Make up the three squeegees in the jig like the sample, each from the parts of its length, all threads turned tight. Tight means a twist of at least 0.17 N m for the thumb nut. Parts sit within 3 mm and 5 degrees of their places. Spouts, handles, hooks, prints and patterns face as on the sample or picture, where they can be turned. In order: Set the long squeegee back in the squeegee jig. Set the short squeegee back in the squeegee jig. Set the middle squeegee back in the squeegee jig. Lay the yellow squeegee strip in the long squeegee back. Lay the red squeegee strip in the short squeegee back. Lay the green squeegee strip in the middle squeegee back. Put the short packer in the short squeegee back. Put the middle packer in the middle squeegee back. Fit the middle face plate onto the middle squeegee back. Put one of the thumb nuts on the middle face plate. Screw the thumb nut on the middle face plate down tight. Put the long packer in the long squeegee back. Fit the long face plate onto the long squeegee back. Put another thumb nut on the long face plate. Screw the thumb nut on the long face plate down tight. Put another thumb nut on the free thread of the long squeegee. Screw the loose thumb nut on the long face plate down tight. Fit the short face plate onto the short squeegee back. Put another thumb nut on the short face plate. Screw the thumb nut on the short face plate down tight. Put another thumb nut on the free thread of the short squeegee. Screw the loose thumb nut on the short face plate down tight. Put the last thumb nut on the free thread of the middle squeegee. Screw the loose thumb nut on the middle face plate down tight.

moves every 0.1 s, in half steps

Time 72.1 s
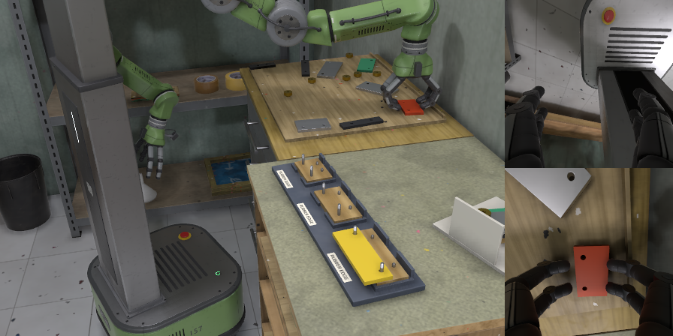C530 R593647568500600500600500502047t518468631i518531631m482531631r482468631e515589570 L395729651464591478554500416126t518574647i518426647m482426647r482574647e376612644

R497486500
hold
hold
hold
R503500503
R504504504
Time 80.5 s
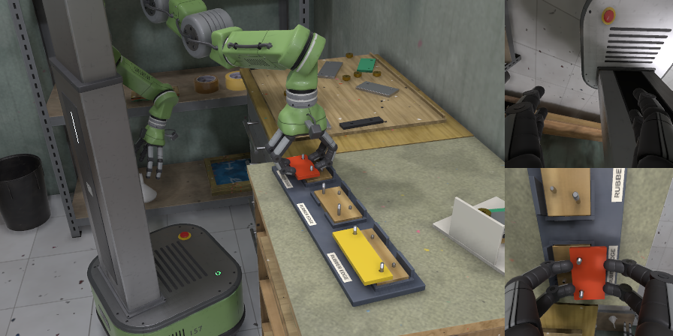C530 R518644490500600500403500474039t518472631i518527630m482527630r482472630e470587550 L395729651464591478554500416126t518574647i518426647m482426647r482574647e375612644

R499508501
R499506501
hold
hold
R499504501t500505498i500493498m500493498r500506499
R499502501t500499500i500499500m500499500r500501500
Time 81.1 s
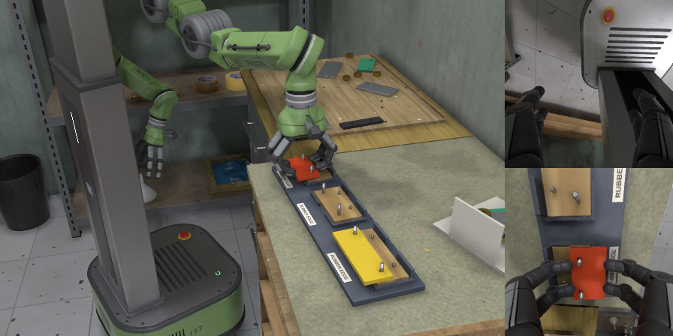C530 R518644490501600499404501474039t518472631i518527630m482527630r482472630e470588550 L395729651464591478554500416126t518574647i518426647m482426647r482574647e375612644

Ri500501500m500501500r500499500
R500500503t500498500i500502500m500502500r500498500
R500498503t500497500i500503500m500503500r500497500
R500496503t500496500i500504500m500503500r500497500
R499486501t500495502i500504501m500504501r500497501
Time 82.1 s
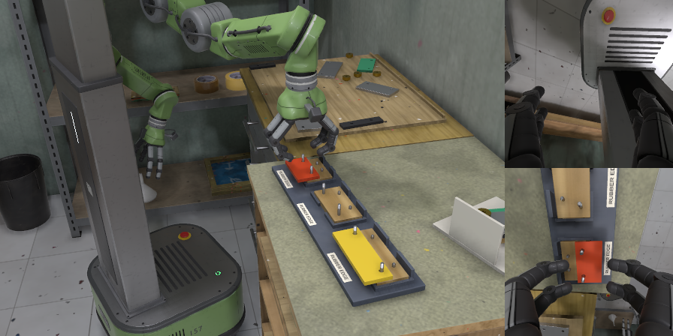C530 R518634490500600500404500474050t518467632i518533632m482533632r482468632e470583550 L395729651464591478554500416126t518574647i518426647m482426647r482574647e375612644

R500478500
R500490500
hold
hold
R502500507t500501499i500499499m500499499r500501499
R505498515
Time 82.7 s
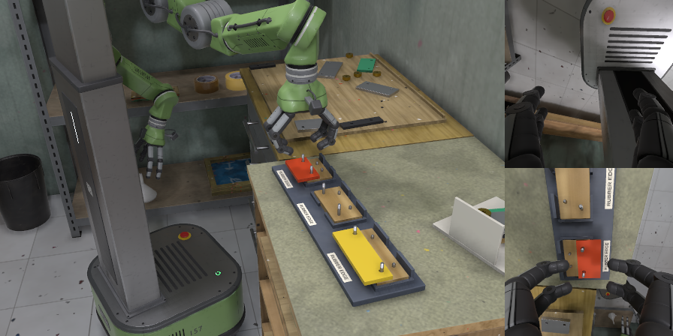C530 R519631490500600500404500474049t518467632i518532631m482532631r482468632e471582549 L395729651464591478554500416126t518574647i518426647m482426647r482574647e375612644

R514496538500504500500e498510517
R521494562500506500500e495516528
R532492591500508500500 Le503500500
R542490612500510500500
R547490628503514500500
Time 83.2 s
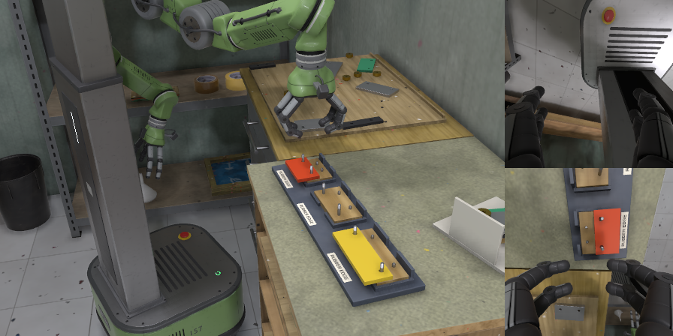C530 R526630508500600499402500479048t518468631i518532631m482532631r482469631e469584558 L395729651464591478554500416126t518574647i518426647m482426647r482574647e375612644

R548492632503514500500
R550492633501514499500
R550496633501514499500
R550496633503512500500
R551496632503512500500
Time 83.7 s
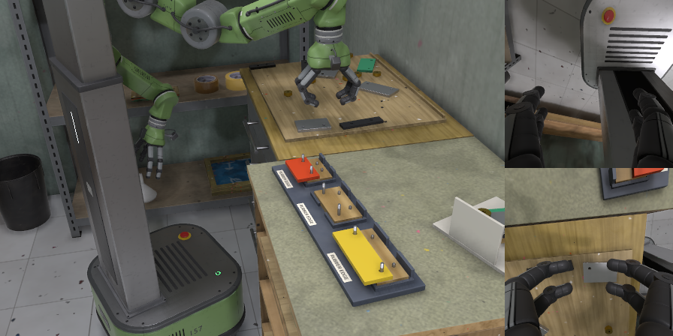C530 R538628542500600499400500491048t518468631i518532631m482532631r482469631e468587567 L395729651464591478553500416126t518574647i518426647m482426647r482574647e375612644

R553498633503514500500
R551500635503514500500
R551500635503514500500
R550502633501514499500e547502531
R550504633501514499500
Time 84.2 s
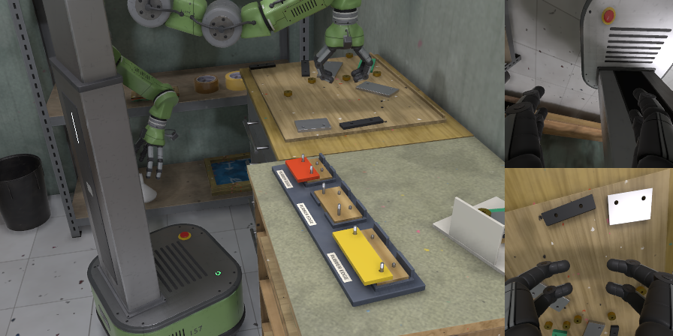C530 R552629576500600499400500503048t518468631i518532631m482532631r482469631e478588574 L395729651464591478554500416126t518574647i518426647m482426647r482574647e375612644

R551504635501512499500
R553504633501512499500
R551506632501514499500
R551508635503514497500
R551510635503514497500
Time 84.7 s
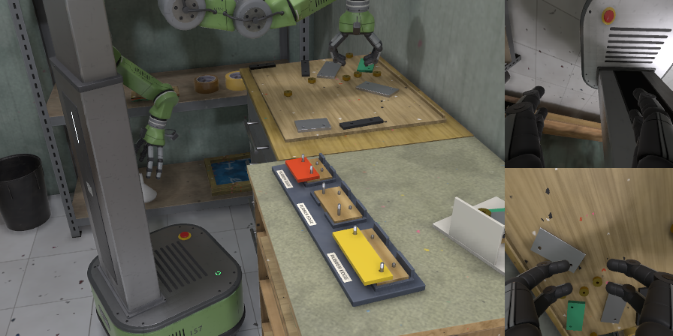C530 R565631610499600499401500515048t518468631i518532631m482532631r482469631e495587587 L395729651464591478554500416126t518574647i518426647m482426647r482574647e375612644

R548510629503512497500
R548508623501512499500
R542506609504512498500
R536506593503510497500
R526504569503508497500
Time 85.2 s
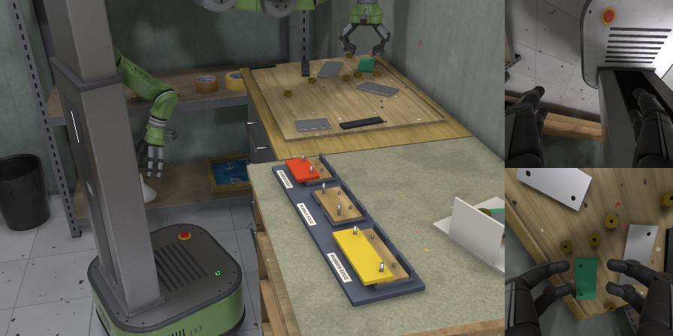C530 R577634640499600499403499525048t518468631i518532631m482532631r482469631e510579604 L396729652464591477554500416126t518574647i518426647m482426647r482574647e375612644

R518500548
R511500527
R505500513501502499500
hold
R500498500
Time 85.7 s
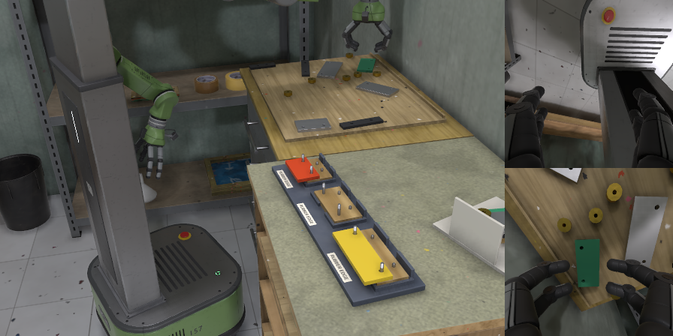C530 R580634648500600500404500528048t518468631i518532631m482532631r482469631e513575609 L395729651464591477554500416126t518574647i518426647m482426647r482574647e375612644

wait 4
R498498496
hold
hold
hold
R499502501
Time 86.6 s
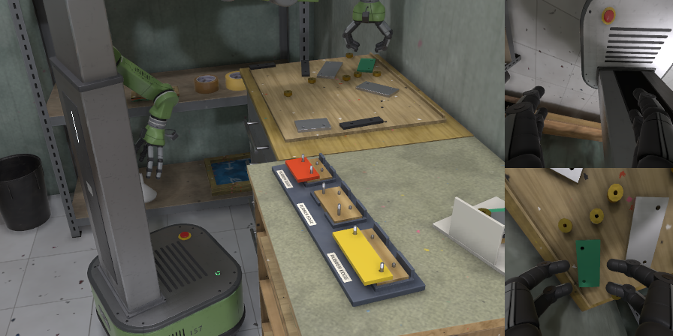C530 R580634647500600500404500528048t518468631i518532631m482532631r482469631e513575608 L395729651464591477554500416126t518574647i518426647m482426647r482574647e375612644

R500506506
R500512508
R500518508
R500524506
R502526504
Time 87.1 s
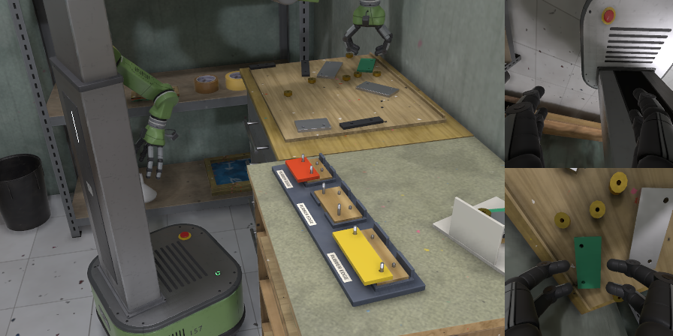C530 R580638649500600500404500528048t518468631i518532631m482532631r482469631e514574610 L395729651464591477554500416126t518574647i518426647m482426647r482574647e375612644

R500528503
R499528501
R497524500
R499520499
R499516499
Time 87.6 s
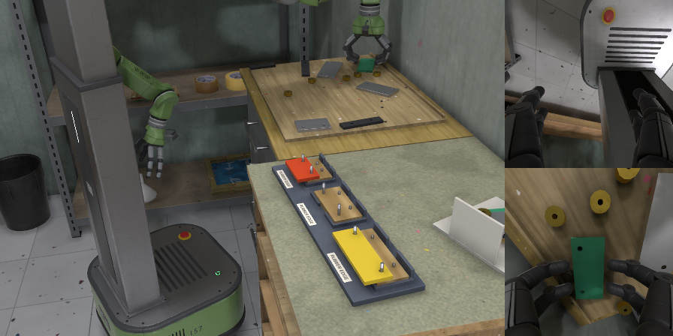C530 R581645650500600500404500528048t518468631i518532631m482532631r482469631e515574610 L395729651464591477554500416126t518574647i518426647m482426647r482574647e375612644

R499510499
R494502497
R490500496
R484500496
R482498496
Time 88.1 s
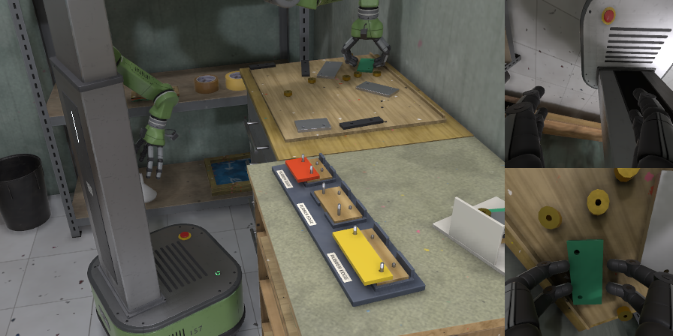C530 R579647649500600500404500528048t518468631i518532631m482532631r482469631e513577610 L395729651464591477554500416126t518574647i518426647m482426647r482574647e375612644

R482498496
R484496496
R490490496
R496484499
hold
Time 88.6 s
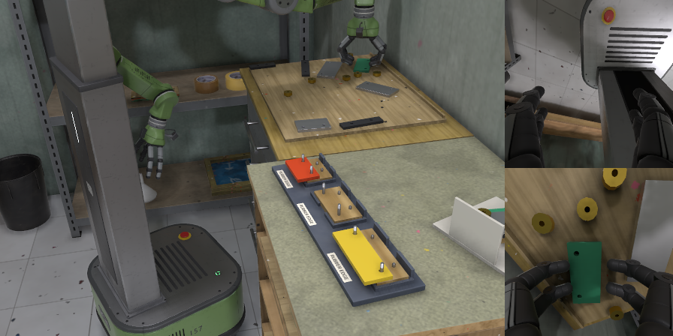C530 R576645649500600500404500528048t518468631i518532631m482532631r482469631e510580608 L395729651464591477554500416126t518574647i518426647m482426647r482574647e375612644

hold
R499498499
hold
R500498500
R506500503
R509504505
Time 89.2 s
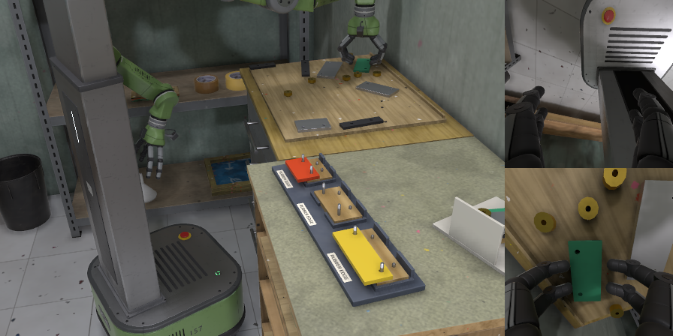C530 R577645649500600500404500528048t518468631i518532631m482532631r482469631e511579609 L395729651464591477554500416126t518574647i518426647m482426647r482574647e375612644

R507508504
R501510501
R500508500
R499506499
hold
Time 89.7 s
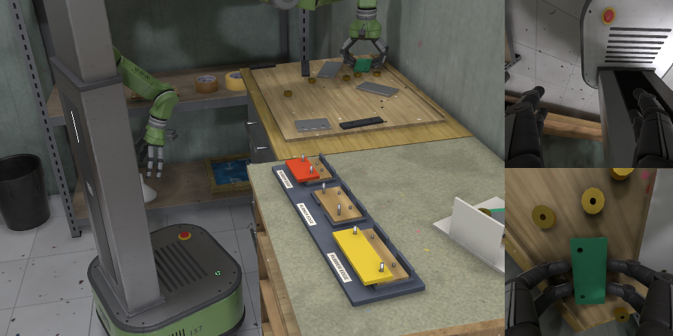C530 R578648650500600500404500528048t518468631i518532631m482532631r482469631e513577610 L395729651464591477554500416126t518574647i518426647m482426647r482574647e375612644

hold
hold
Rt500502500i500497500m500497500r500503500
Rt500508500i500492500m500492500r500509500
Rt500511500i500488500m500488500r500512500
Rt500510500i500489500m500489500r500511500
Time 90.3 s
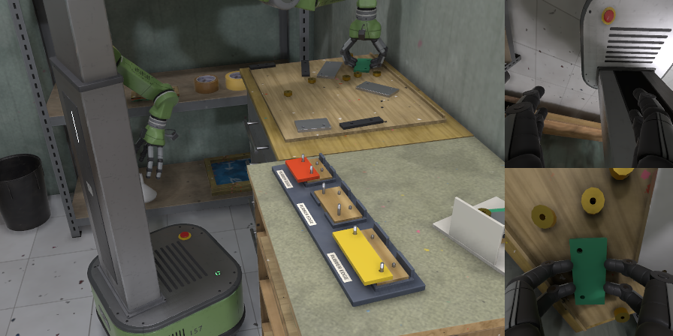C530 R578648650500600500404500528040t518472632i518528632m482528632r482473632e513577610 L395729651464591477554500416126t518574647i518426647m482426647r482574647e375612644

Rt500502498i500497498m500496498r500503498
Rt500505496i500492495m500492495r500507495
hold
Rt500506497i500491496m500491496r500509496
Rt500507497i500490496m500490496
Ri500489496m500489496r500510496
Rt500508496i500488495m500488495r500511495
R499496499
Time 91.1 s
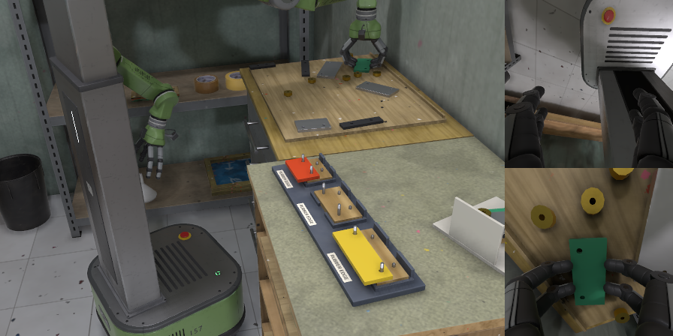C530 R578648650500600500404500528040t518472631i518528631m482528631r482473631e513577610 L395729651464591477554500416126t518574647i518426647m482426647r482574647e375612644

Rt500509496i500486494m500486494r500513494
hold
R497496500
R497494500
hold
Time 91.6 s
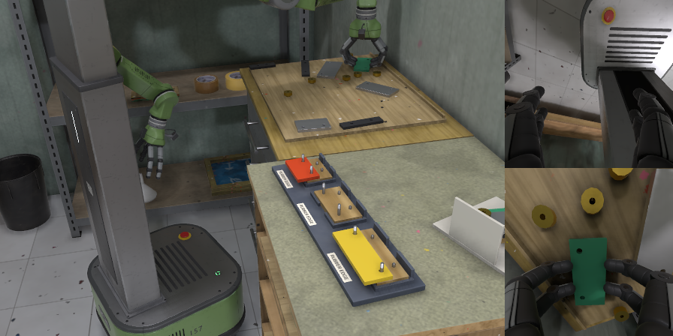C530 R578647650500600500404500528040t518472631i518528631m482528631r482473631e512577610 L395729651464591477554500416126t518574647i518426647m482426647r482574647e375612644

R497494497
R497490497
R499482499
R499474499
R499460499
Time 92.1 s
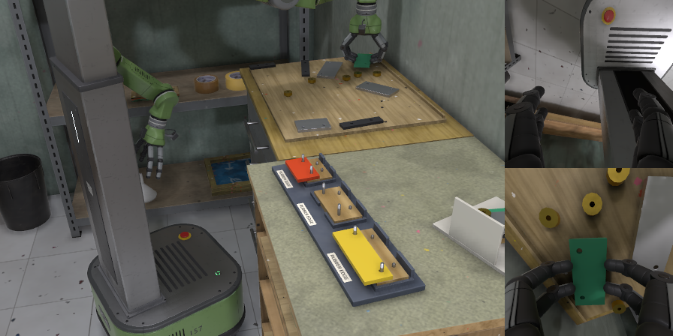C530 R578643650500600500404500528040t518472631i518528631m482528631r482473631e512577610 L395729651464591477554500416126t518574647i518426647m482426647r482574647e375612644

R497450497
R497444494
R493450485
R489462462500498500500
R483478437500494500500
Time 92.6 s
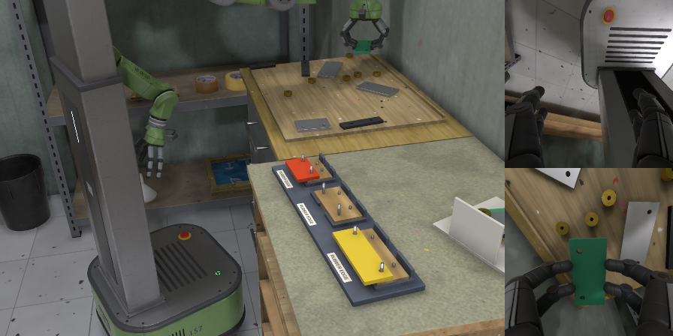C530 R577632647501600500404501527040t518472631i518528631m482528631r482473631e511577607 L395729651464591477554500416126t518574647i518426647m482426647r482574647e375612644

R474488406499492501500
R468492383499490501500
R463494368500490503500
R461494364499490501500
R461494361499488501500
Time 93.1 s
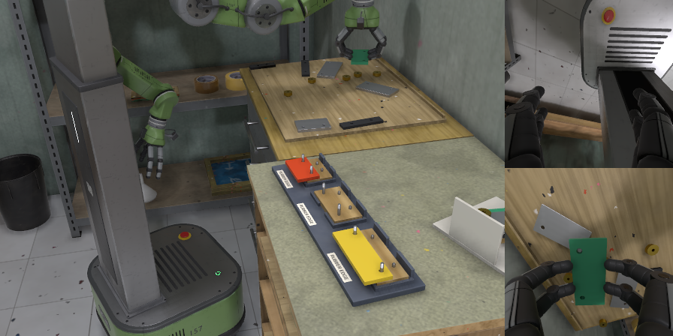C530 R568630614501600501402501519040t518472631i518528631m482528631r482473631e499587591 L395729651464591478554500416126t518574647i518426647m482426647r482574647e375612644

R461494361499488501500
R463496359499488501500
R463496359499488501500
R463498359497488503500
R463498359496488502500e458488454 Le500502500
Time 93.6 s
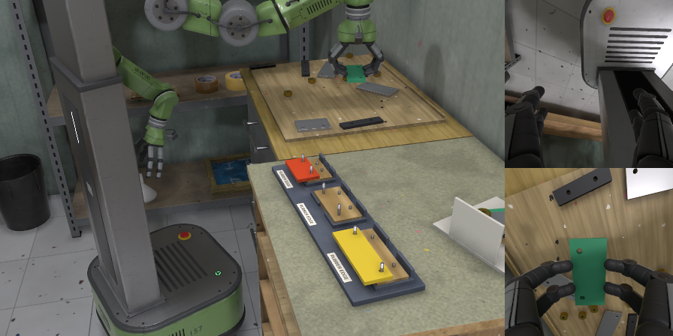C530 R559629578500600501400500508040t518472631i518528631m482528631r482473631e486589575 L395729651464591477554500416126t518574647i518426647m482426647r482574647e375612644

R460500359497490500500
R460502359499490501500
R461502361499488501500
R463504359499488501500
R463504359497488500500
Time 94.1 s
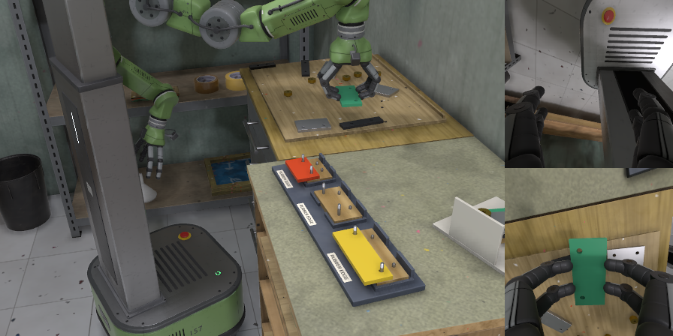C530 R549629542500600501400500498040t518472631i518528631m482528631r482473631e478587565 L395729651464591478554500416126t518574647i518426647m482426647r482574647e375612644

R461506361497488500500
R463506362497488500500
R461508361499490501500
R463508359499490501500
R463508359497488500500
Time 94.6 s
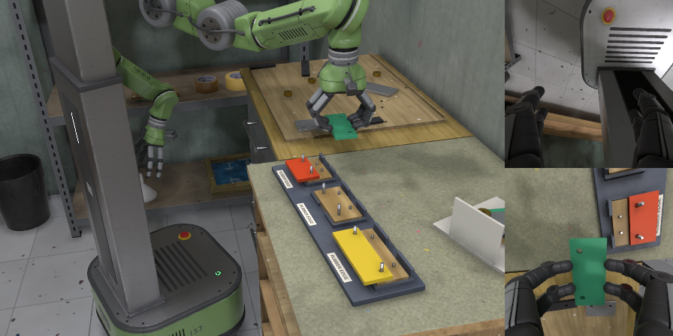C530 R540631507500600501401500489040t518472631i518528631m482528631r482473631e479584553 L395729651464591478554500416126t518574647i518426647m482426647r482574647e375612644

R463508362497488500500
R461510361497488500500
R463510365497488500500
R464510369499490499500
R469508385497492497500
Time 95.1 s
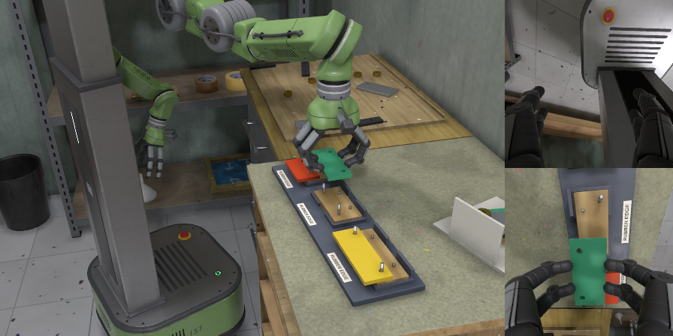C530 R530634472500600502402500479040t518472631i518528631m482528631r482473631e483579534 L395729651464591478554500416126t518574647i518426647m482426647r482574647e375612644

R472506402496492499500
R480504428497494500500
R485502449497496500500
R492500470
R497500489499498499500
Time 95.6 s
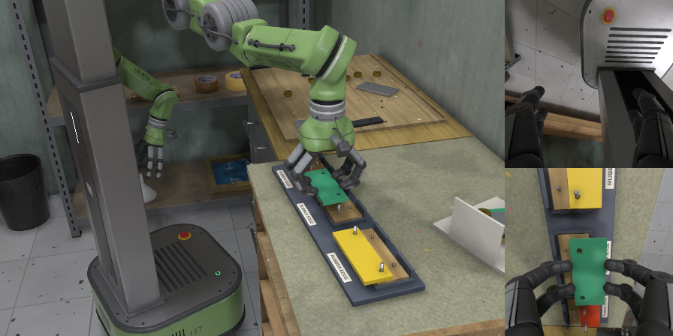C530 R526635458500600501403500475040t518472631i518528631m482528631r482473631e484575522 L395729651464591478554500416126t518574647i518426647m482426647r482574647e375612644

R498498496
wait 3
R500498503
hold
R500498506
R500498506
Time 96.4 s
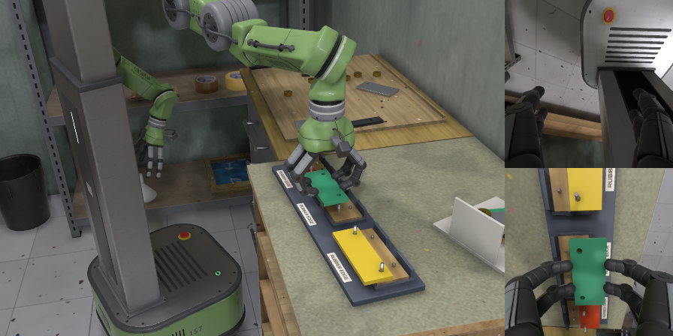C530 R527635457500600501403500475040t518472631i518528631m482528631r482473631e484575522 L395729651464591478554500416126t518574647i518426647m482426647r482574647e375612644

hold
hold
R500502503
R500508503
R500514503
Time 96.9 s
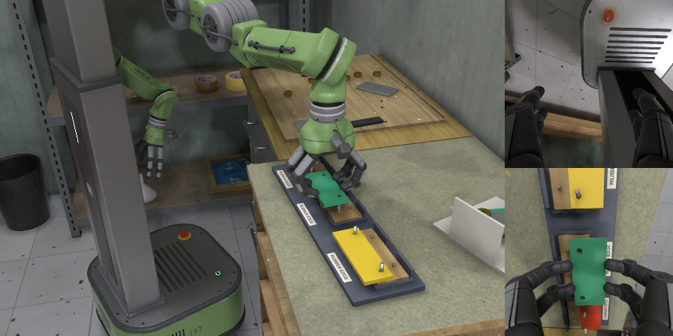C530 R527637458500600501403500475040t518472631i518528631m482528631r482473631e484575522 L395729651464591478554500416126t518574647i518426647m482426647r482574647e375612644

R500518500
R500516500
R499512501
hold
hold
